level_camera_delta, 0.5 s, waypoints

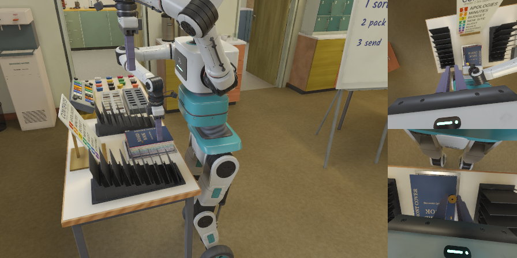R -147 649 1090, 4 100 1, 26 0 -97, 26. L -214 273 939, 0 100 -1, -35 0 94, 14. Base. Camera 1540, 1 49 87, 100 -3 0

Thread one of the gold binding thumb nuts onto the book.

R500505501500500500475 L500500500500500500500 B500500500
